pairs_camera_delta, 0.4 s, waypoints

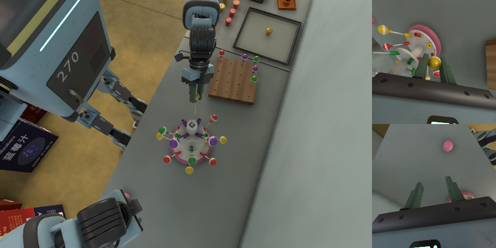R -150 245 553, 0 32 95, -55 -79 26, 50. L 37 -98 741, -5 77 63, 75 -39 53, 25. Base. Camera 1609, -1 -32 -95

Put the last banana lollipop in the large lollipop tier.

R: position x=+0 y=+1 z=+0 rotation rx=+0.2 ry=+0.0 rz=+0.4 | L: position x=-17 y=+20 z=+2 rotation rx=-2.8 ry=-0.2 rz=+0.1 grip=-6 | base forward=+0 left=+0 turn_left=+0.0
